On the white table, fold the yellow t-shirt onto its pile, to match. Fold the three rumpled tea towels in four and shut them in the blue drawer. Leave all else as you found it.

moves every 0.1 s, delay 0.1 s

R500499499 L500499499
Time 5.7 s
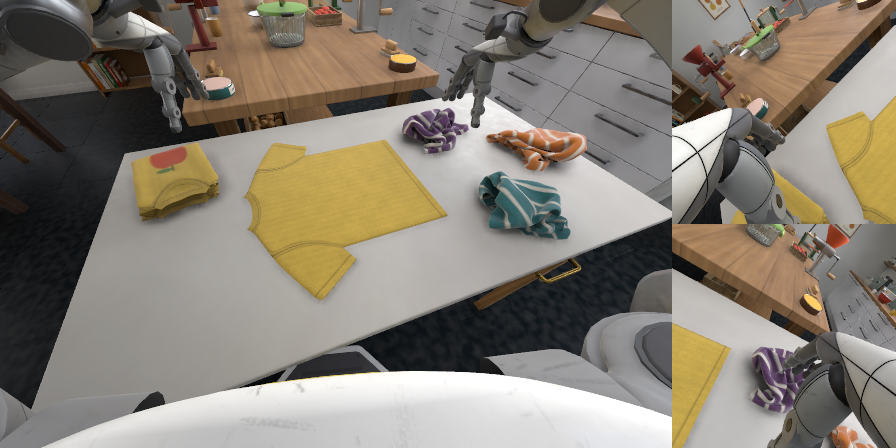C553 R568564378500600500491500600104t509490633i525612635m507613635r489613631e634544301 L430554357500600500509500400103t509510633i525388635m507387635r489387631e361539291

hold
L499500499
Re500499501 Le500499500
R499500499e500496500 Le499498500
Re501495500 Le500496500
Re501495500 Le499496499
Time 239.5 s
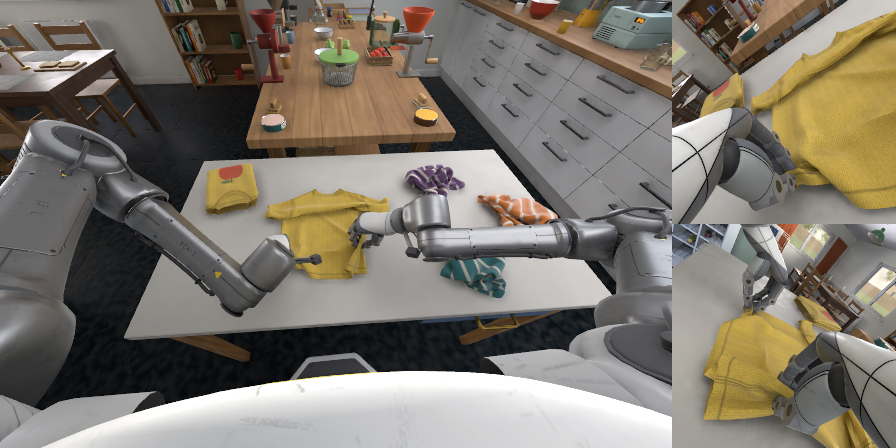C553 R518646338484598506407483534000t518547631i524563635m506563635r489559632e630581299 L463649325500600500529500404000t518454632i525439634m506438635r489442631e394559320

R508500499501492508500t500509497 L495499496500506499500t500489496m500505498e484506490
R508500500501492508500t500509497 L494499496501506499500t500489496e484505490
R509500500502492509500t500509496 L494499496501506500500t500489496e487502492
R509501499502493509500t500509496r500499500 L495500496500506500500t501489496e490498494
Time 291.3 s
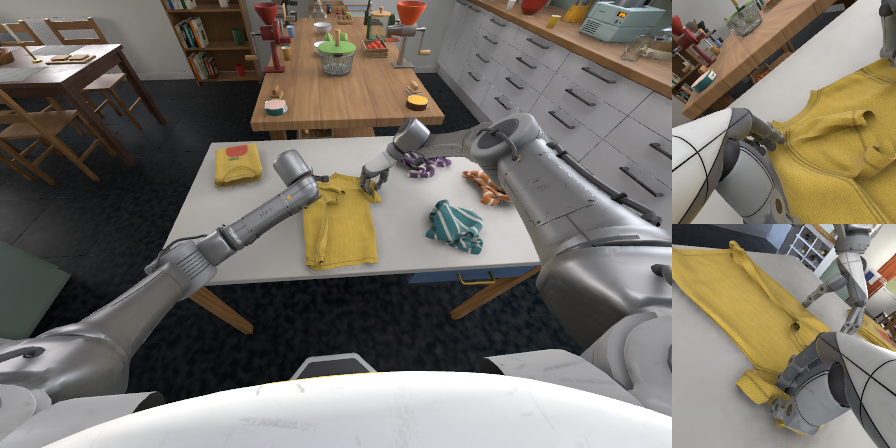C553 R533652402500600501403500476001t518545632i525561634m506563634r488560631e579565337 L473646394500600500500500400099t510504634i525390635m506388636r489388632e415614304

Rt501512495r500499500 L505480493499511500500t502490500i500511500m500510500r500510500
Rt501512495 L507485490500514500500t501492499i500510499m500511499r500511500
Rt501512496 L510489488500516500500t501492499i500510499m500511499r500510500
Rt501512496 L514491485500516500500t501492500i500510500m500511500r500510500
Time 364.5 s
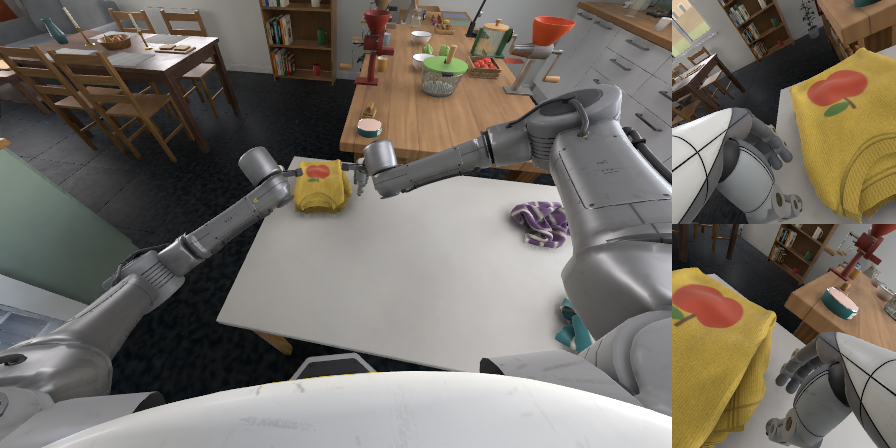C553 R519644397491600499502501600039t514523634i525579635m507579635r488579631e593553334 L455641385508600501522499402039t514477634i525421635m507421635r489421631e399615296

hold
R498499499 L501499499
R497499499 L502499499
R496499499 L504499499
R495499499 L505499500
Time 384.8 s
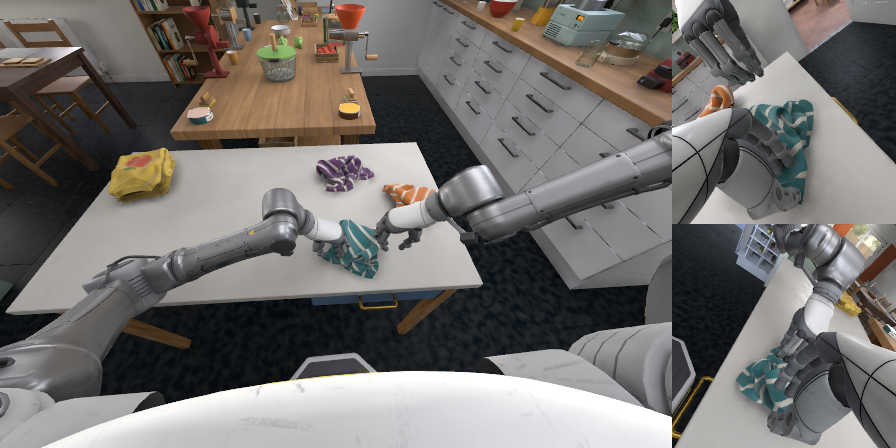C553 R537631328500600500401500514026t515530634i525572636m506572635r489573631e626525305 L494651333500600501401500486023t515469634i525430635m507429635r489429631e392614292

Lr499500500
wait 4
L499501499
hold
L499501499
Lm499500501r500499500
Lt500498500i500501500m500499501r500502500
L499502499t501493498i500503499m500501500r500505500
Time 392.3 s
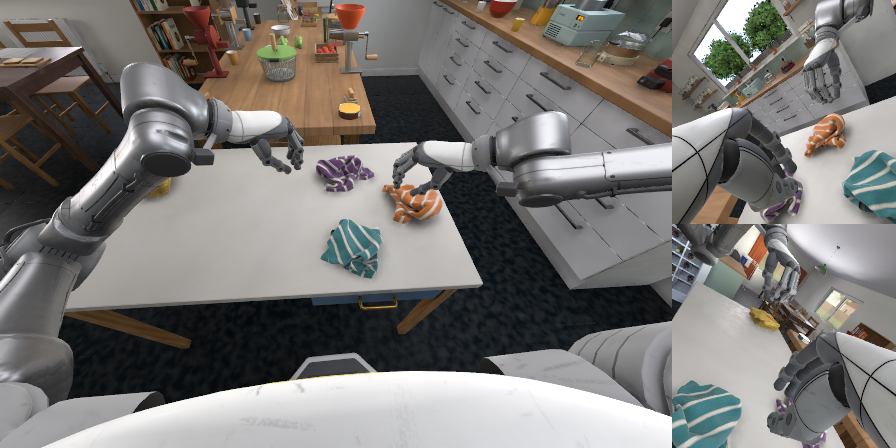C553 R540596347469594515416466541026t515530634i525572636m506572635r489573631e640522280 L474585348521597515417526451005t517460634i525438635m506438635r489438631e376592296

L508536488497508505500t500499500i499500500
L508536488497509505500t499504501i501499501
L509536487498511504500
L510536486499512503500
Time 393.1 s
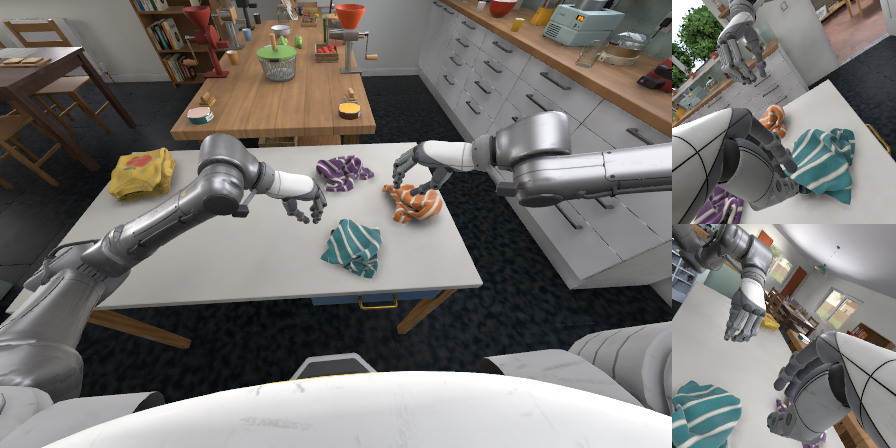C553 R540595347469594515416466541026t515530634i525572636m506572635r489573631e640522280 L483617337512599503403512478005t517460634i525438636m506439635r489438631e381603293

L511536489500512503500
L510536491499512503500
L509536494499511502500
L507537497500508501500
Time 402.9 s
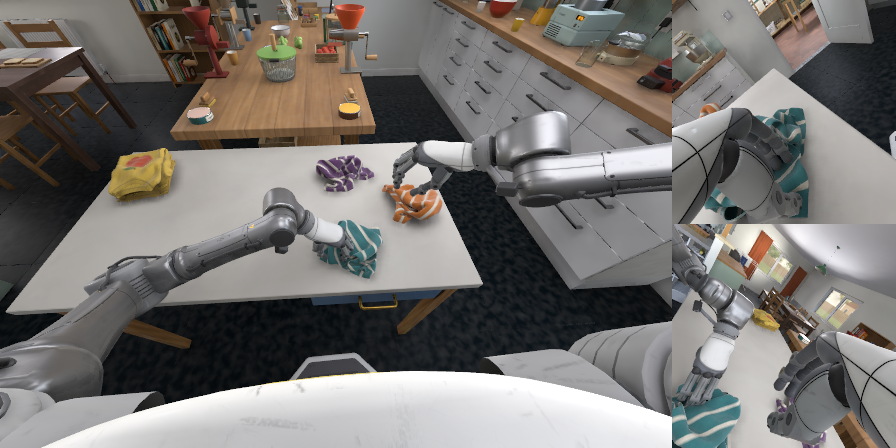C553 R540596347469594515416466541026t515530634i525572636m506572635r489573631e640522281 L495651332506600500400506502034t515473634i525423636m506423635r489424631e393614292

L497501499t501482495i499511497m500506499
Lt500489497i500507498m500505500r500503500
L497501499t499495499i500504499m500504500r500503500
Lt499497500i500504500m500504500r500503500
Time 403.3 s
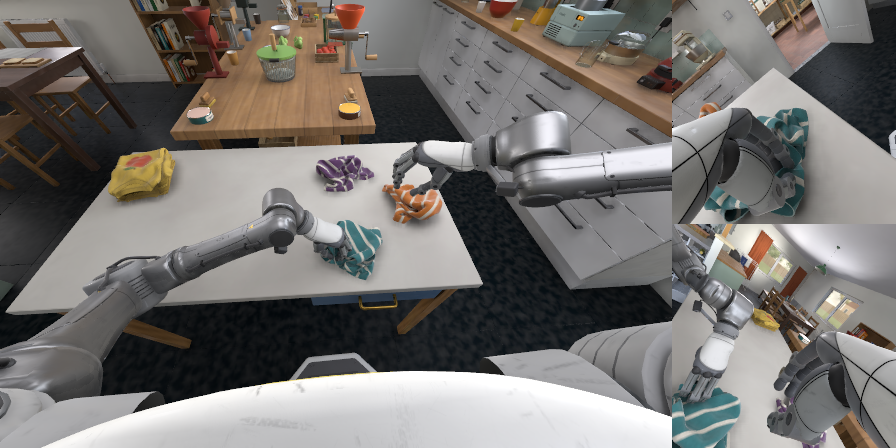C553 R540596347469594515416466541026t515530634i525572636m506572635r489573631e640522281 L495652332506600500400506502005t518453629i524435633m506429634r489430631e392614292

L497501499t499497500m500504500r500503500
Lt499496499i500503500m500504500r500503500
L497501499t499495498i500504499m500504499r500504500
Lt499495498i499505499m500504500
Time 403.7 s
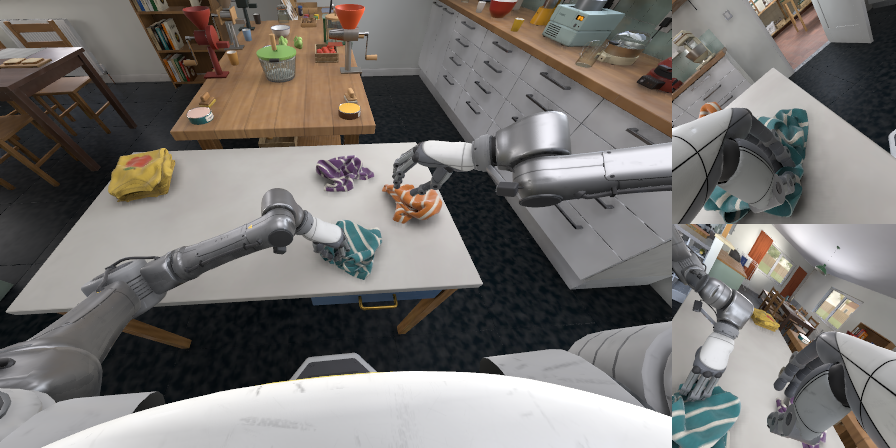C553 R540595347469594515416466541026t515530634i525572636m506572635r489573631e640522281 L494652332506600500400506502001t518452630i524437633m506433633r489433631e392614291

L497502499t499495498r500503500
Lt499495498
L497501499t499494498i500506498m500502500
Lt499493498m500502500r500501500
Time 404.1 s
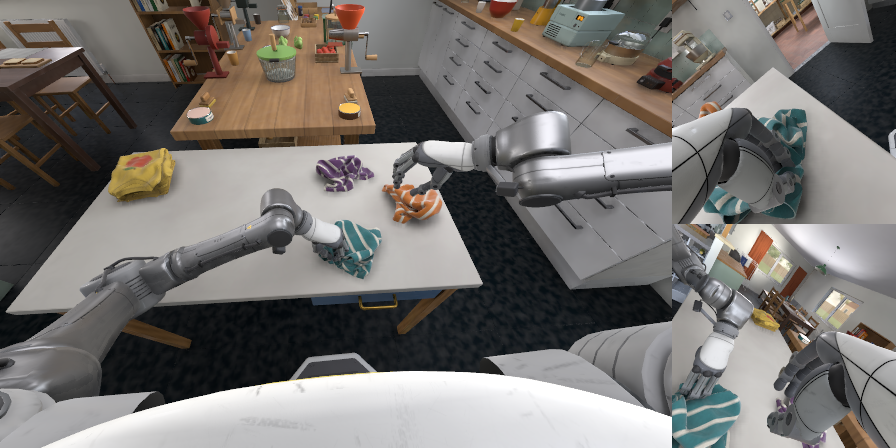C553 R540595347469594515416466541026t515530634i525572636m506572635r489573631e640522281 L494652332506600500400506502000t518453630i524437634m506435633r489436631e391614291

Lt500493498r500501500
L498502499t500493497i499507498m500503500r500502500
Lt500493497
L498501499t500493497
Lt500492497
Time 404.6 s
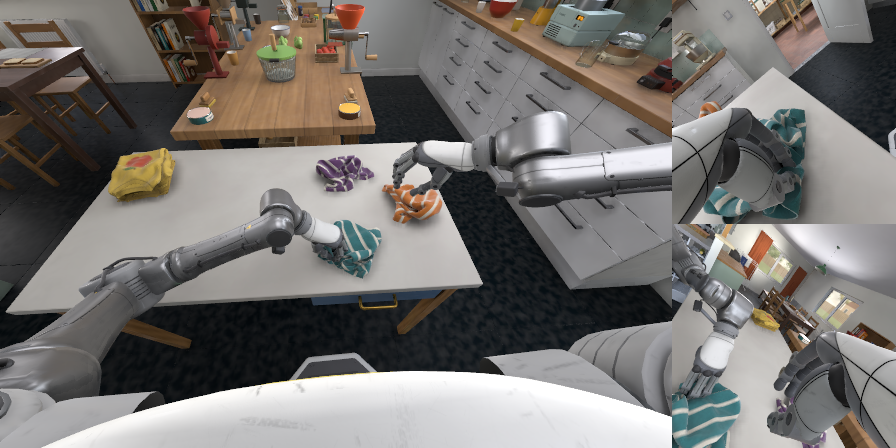C553 R540596347469594515416466541026t515530634i525572636m506572635r489573631e640522281 L493652332506600500400506502000t518452630i525437634m506437633r489438631e391614291

Lt500492497m500502500
Lt500492497i499508498r500501500
Lt500492497
Lt500491497m500503500
Lt500491497r500501500
Lt500490497i498508497
L499499499500500500500t500490496i498509497m500503499r500501500
L499495499500499500500t500490496r500501500
L499490499500497501500t500490496m500504499
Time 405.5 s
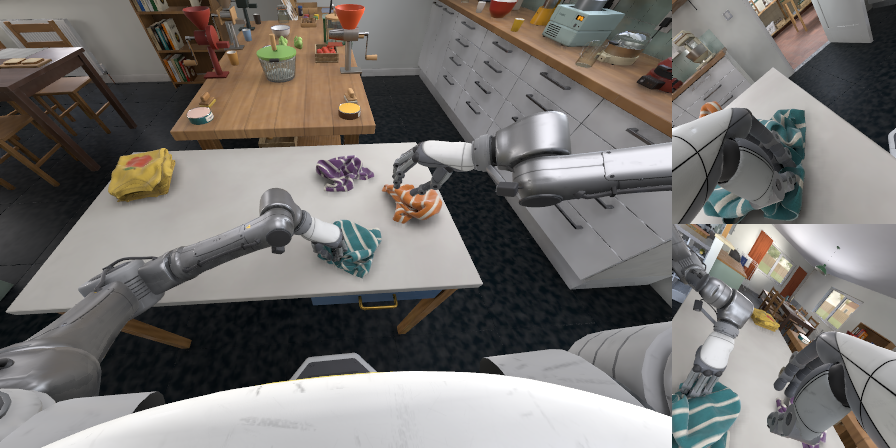C553 R540596347469594515416466541026t515530634i525572636m506572635r489573631e640522281 L493651332506600500400506502000t518452631i524437635m507438634r489440631e391614291

L498481500499495501500t500490496r500501500
L498472500499493500500t500490495i499510496
L498468500500492500500t500489496
L497467502500492500500t500489496
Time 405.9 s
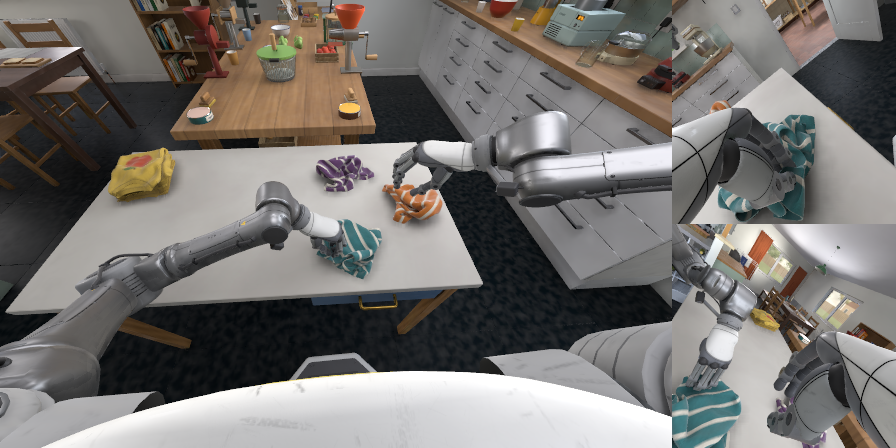C553 R540595347469594515416466541026t515530634i525572636m506572635r489573631e640522280 L493642332505600500400505494000t518452631i525438635m507439634r489441631e390611293

L496467503500492500500t500489496
L495468503500492499500t500489496i498510497r500501500
L495469503501492497500t500489496
L494469504502491496500t500489495i498511496
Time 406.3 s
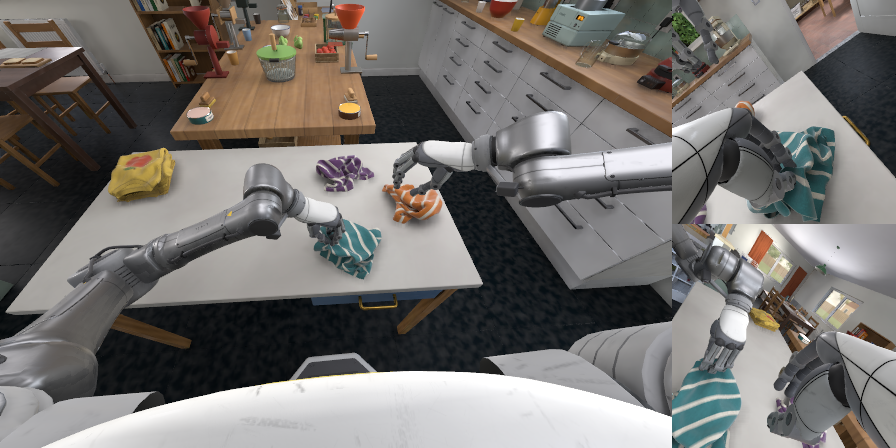C553 R540596347469594515416466541026t515530634i525572636m506572635r489573631e640522280 L491629334506600501402506481000t518452632i525437635m507439634r489442631e388607295

L492469505502490496500t500488495m499504499r500501500
L490469506501491496500t500488495
L489470507501491496500t500488495i498511496
L488470509502491496500t501488495e495495500
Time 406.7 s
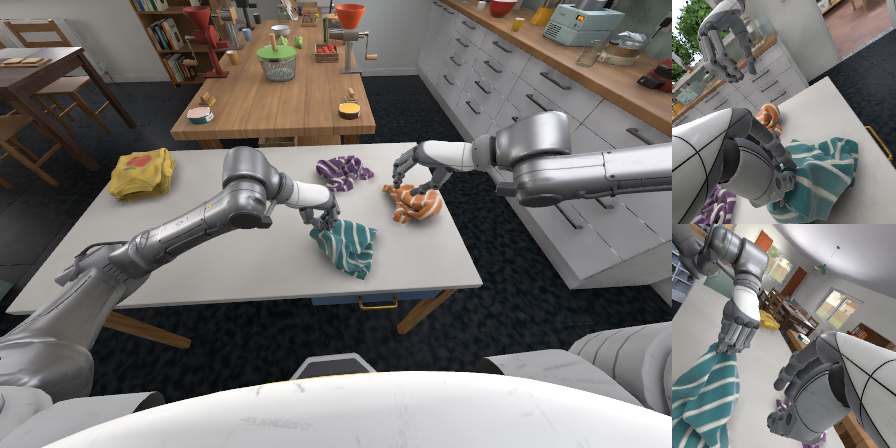C553 R540595347469594515416466541026t515530634i525572636m506572635r489573631e640522280 L489615337512599504406513468000t518452632i525438635m506440634r489443631e385604296

L488470509502491496500t501488495
L488471509502490496500t501488495
L488470509502490496500t501488495
L488470509502491496500t501488495
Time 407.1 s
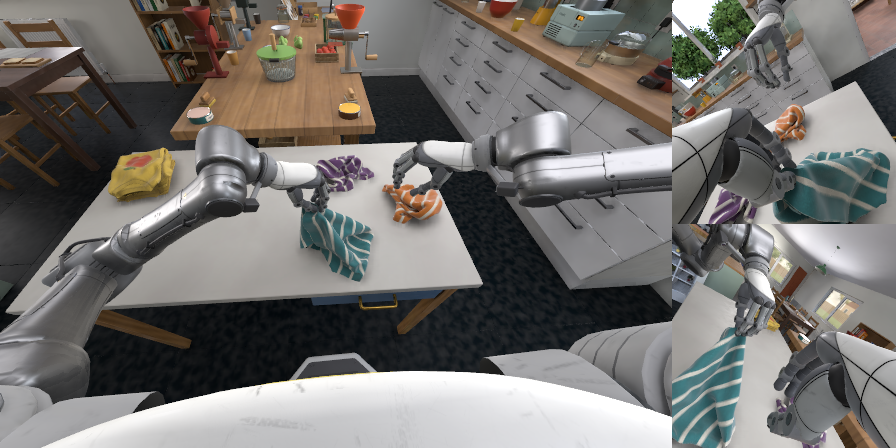C553 R540596347469594515416466541026t515530634i525572636m506572635r489573631e640522280 L484603341517598509412519456000t518452632i525438635m506440634r489443631e383601296

L488470509502491496500t501488495
L488471509502492496500t501488495
L489470508502493496500t501488495
L490470508503495496500t501488495
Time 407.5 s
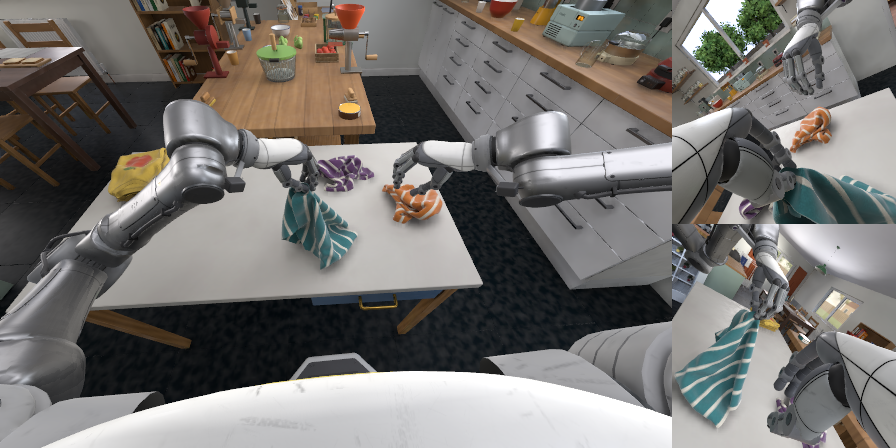C553 R540596347469594515416466541026t515530634i525572636m506572635r489573631e640522280 L479590346521597514420525446000t518452632i525438635m506440634r489443631e380596297

L490470508503496497500t501488495
L490470508503496497500t501488495
L490470508503495497500t501488495
L490470508503495496500t501488495
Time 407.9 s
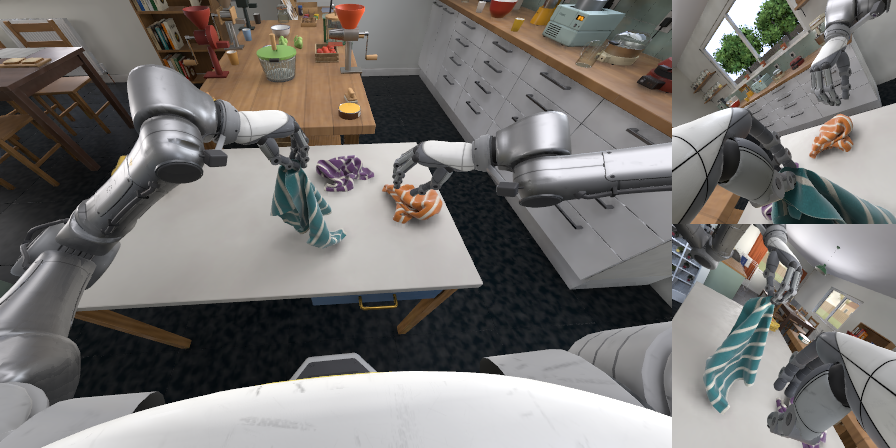C553 R540596347469594515416466541026t515530634i525572636m506572635r489573631e640522280 L476579350524595519424531442000t518452632i525438635m506440634r489443631e379591299

L490470508503496496500t501488495
L490470508503496497500t501488495e500489506
L490472508503496497500t501488495
L491474507502496497500t501488495
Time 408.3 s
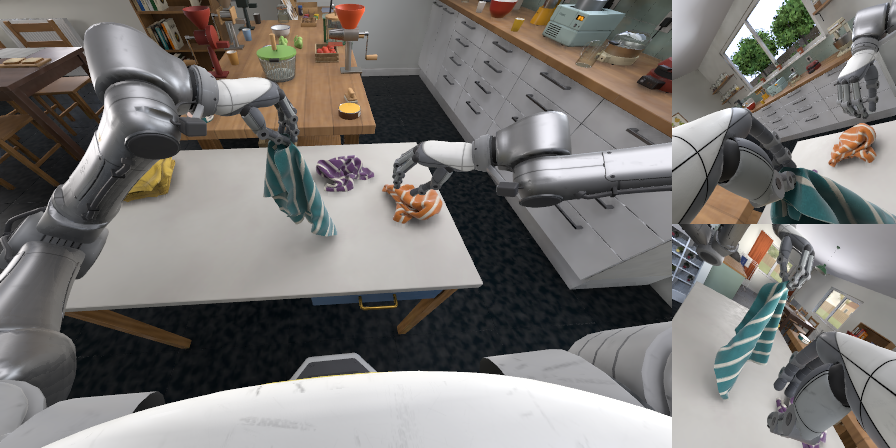C553 R540595347469594515416466541026t515530634i525572636m506572635r489573631e641522280 L472565354528593525431538439000t518452632i525438635m506440634r489443631e378585302

L493478505502497498500t501488495
L495484504502498498500t501488495
L496490502t501488495
L498495500501499500500t501488495
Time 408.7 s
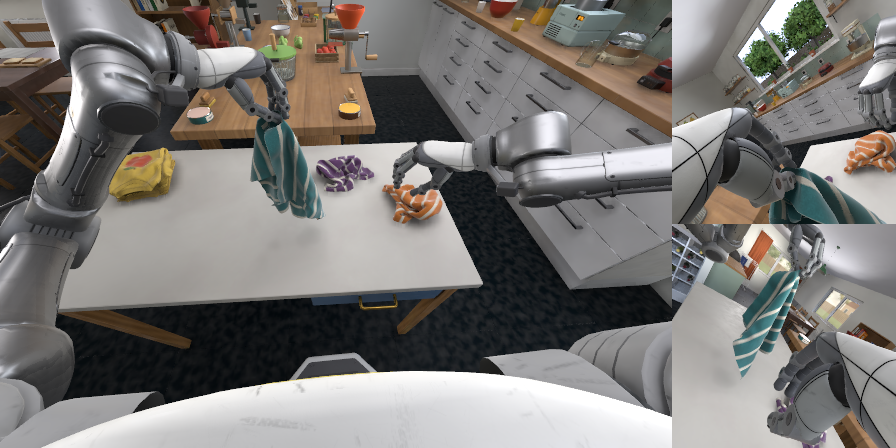C553 R540596347469594515416466541026t515530634i525572636m506572635r489573631e640522280 L469557357530591528435542437000t518452632i525438635m506440634r489443631e377581303

Lt501488495
Lt501488495
Lt501488495
Lt501488495
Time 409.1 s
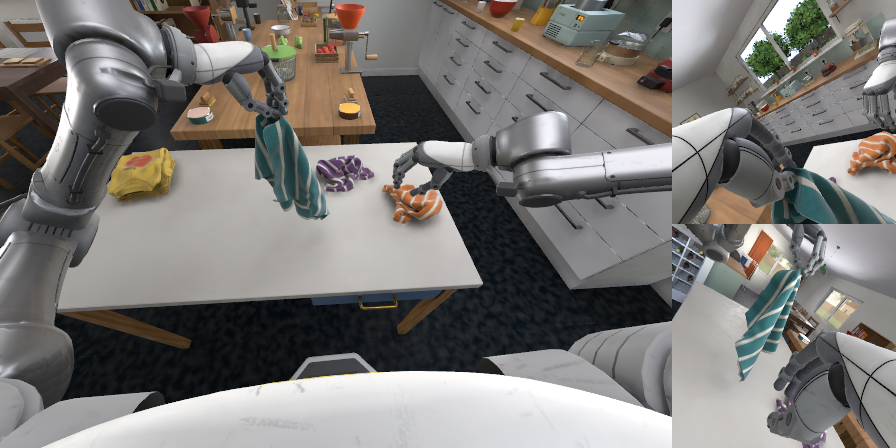C553 R540596347469594515416466541026t515530634i525572636m506572635r489573631e640522280 L469556357530591529435542437000t518452632i525438635m506440634r489443631e377581303

Lt501488495
Lt501488495
Lt501488495
Lt501488495
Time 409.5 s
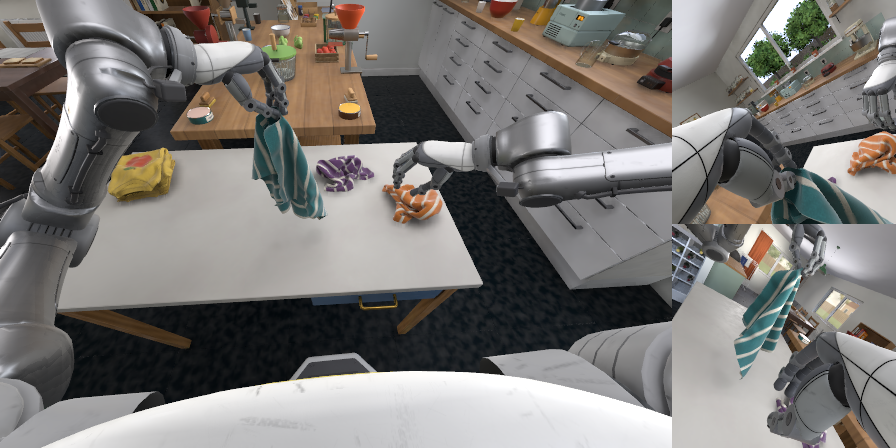C553 R540596347469594515416466541026t515530634i525572636m506572635r489573631e641522280 L469556357530591529435542437000t518452632i525438635m506440634r489443631e377581303

Lt501488495
Lt501488495
Lt501488495
Lt501488495
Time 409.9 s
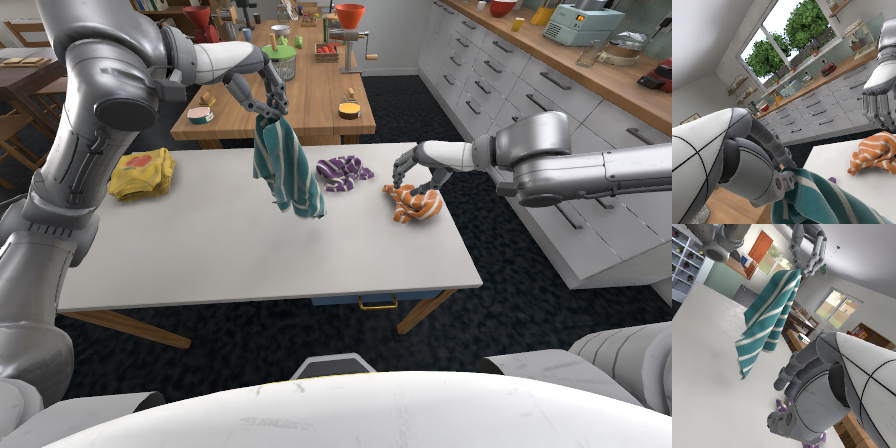C553 R540596347469594515416466541026t515530634i525572636m506572635r489573631e641522280 L469556357530591529435542437000t518452632i525438635m506440634r489443631e377581303

Lt501488495
Lt501488495
Lt501488495
Lt501488495
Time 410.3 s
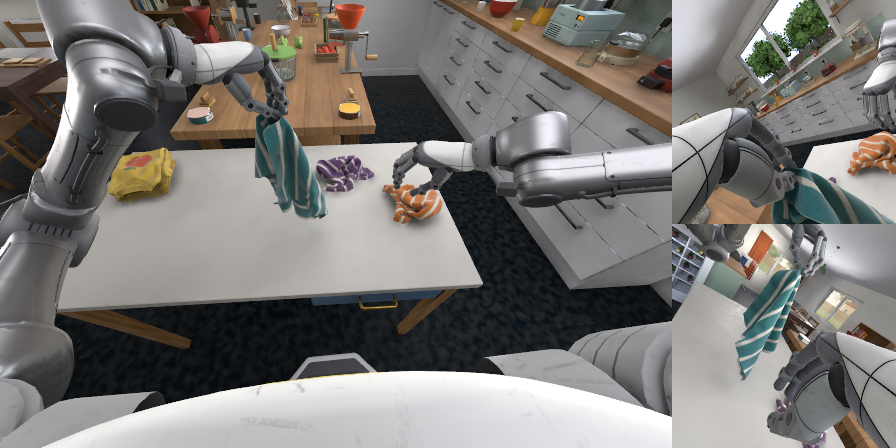C553 R540596347469594515416466541026t515530634i525572636m506572635r489573631e641522280 L469556357530591529435542437000t518452632i525438635m506440634r489443631e377581303

Lt501488495
Lt501488495
Lt501488495
Lt501488495
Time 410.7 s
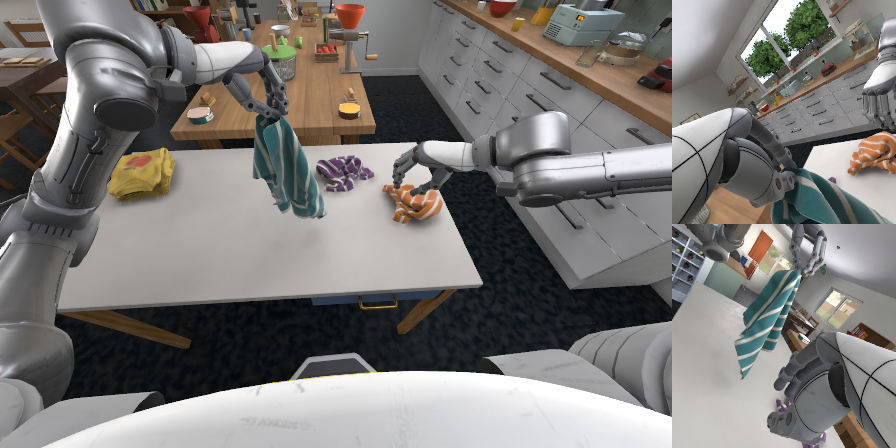C553 R540596347469594515416466541026t515530634i525572636m506572635r489573631e641522280 L469556357530591529435542437000t518452632i525438635m506440634r489443631e377581303

Lt501488495
Lt501488495
Lt501488495
Lt501488495
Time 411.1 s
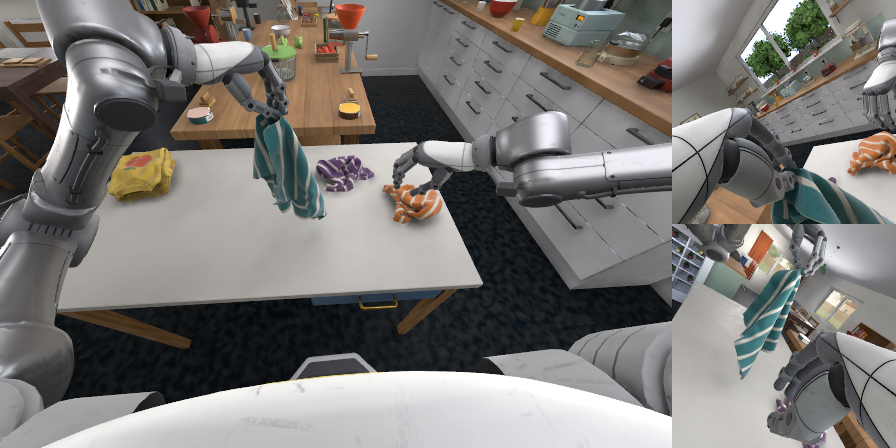C553 R540596347469594515416466541026t515530634i525572636m506572635r489573631e641522280 L469556357530591529435542437000t518452632i525438635m506440634r489443631e377581303

Lt501488495
Lt501488495
Lt501488495
Lt501488495
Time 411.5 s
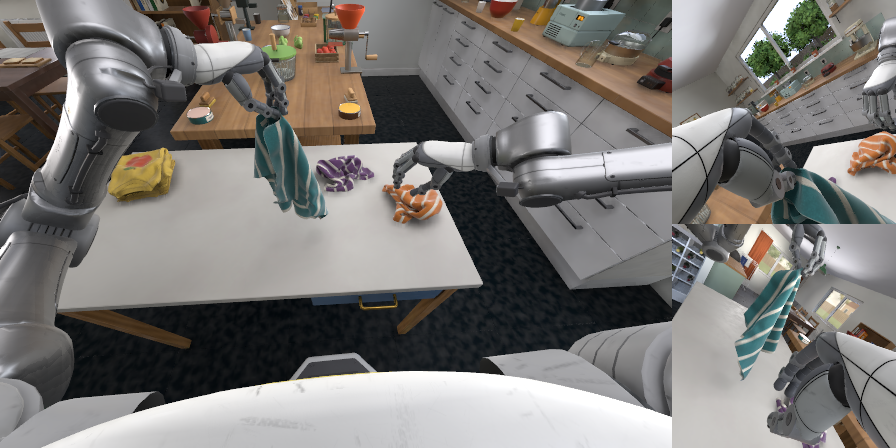C553 R540596347469594515416466541026t515530634i525572636m506572635r489573631e641522280 L469556357530591529435542437000t518452632i525438635m506440634r489443631e377581303

Lt501488495
Lt501488495
Lt501488495
Lt501488495
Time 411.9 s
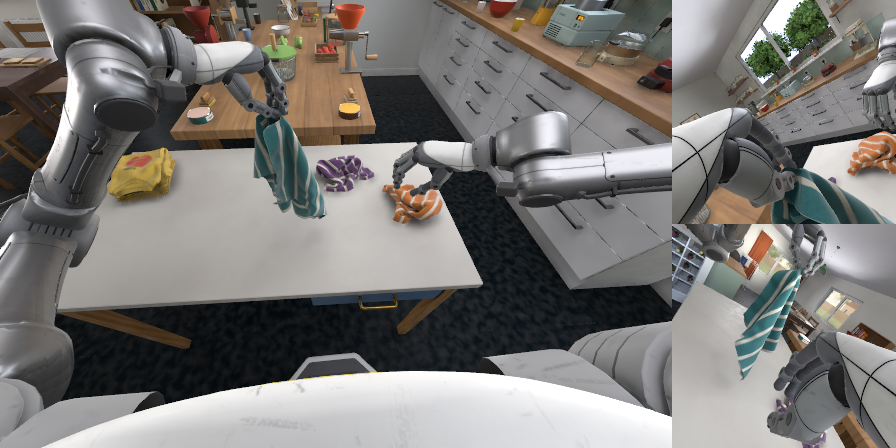C553 R540596347469594515416466541026t515530634i525572636m506572635r489573631e641522280 L469556357530591529435542437000t518452632i525438635m506440634r489443631e377581303

Lt501488495
Lt501488495
Lt501488495
Lt501488495
Lt501488495
Lt501488495
Lt501488495
Lt501488495
Lt501488495
Lt501488495
Lt501488495
Lt501488495
Lt501488495
Rt500498500i500501500m500501500r499501500 Lt501488495
R497500500498502502500t499495500i500505500m500504500r499504500 L498497499t501488495
R494500502495504505500t499492500i500508500m500508500r500508500 L498494499t501488495
R492501503493506507500t498490500i500510500m500510500r500510500 L497491499t501488495
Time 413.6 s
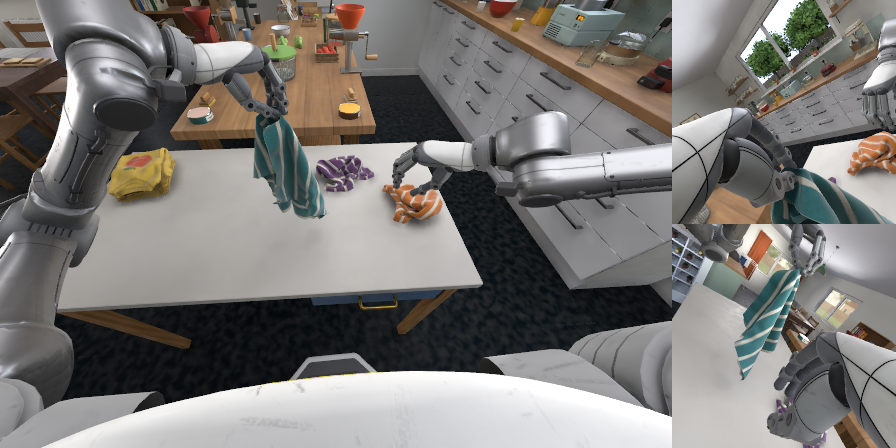C553 R540596347468594514416465543029t515528634i525573636m507574635r488574631e641523281 L469556357530591529435542437000t518452632i525438635m506440634r489443631e377581303

R490502505492507509500t498489500i500511500m500511500r500511500 L497490500t501488495
R490503505491508510500t499491500i500509500m500509500r500509500 L497489500t501488495
R489502505490508510500 L497488499t501488495
R490502505490508510500 L497488499500500499500t501488495
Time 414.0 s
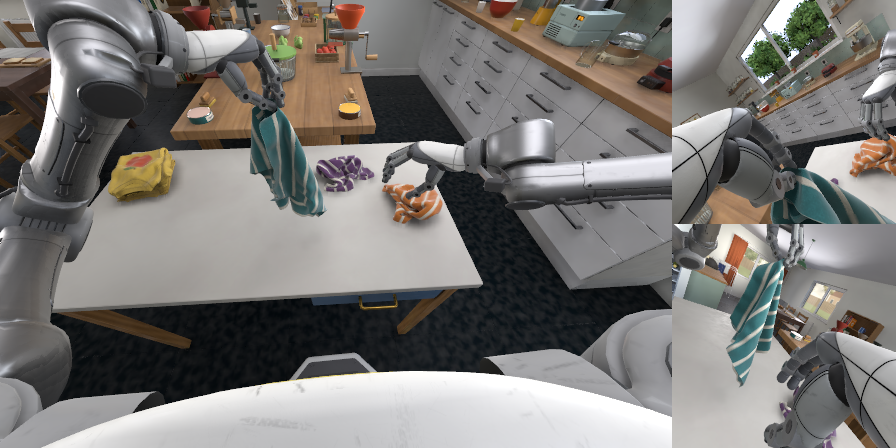C553 R535597349457590505427462557056t513515634i525587636m507587635r489588631e642535284 L468552358530591529435542437000t518452632i525438635m506440634r489443631e376577304

R489502505491508510500 L496489499t501488495
R489502504491508510500 L496489500t501488495
R489503504491508510500 L497489500t501488495
R490503505491508510500 L497489499t501488495
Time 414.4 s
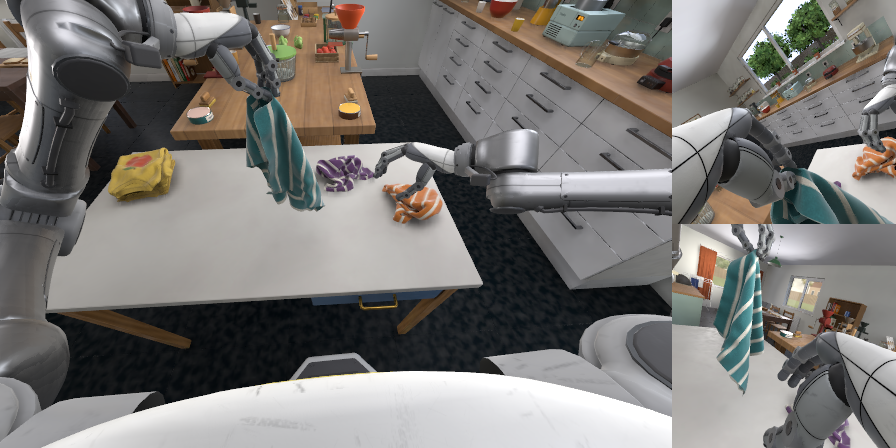C553 R530597351446584499438461569059t512514634i525588636m507589635r489589631e643544285 L467548358530591529435542437000t518452632i524438635m506440634r489443631e376574305

R489503504491508510500 L496489499t501488495
R489503504491508510500 L496488499t501488495
R489503504491508510500 L497488499t501488495
R489503504491508509500 L497489500t501488495
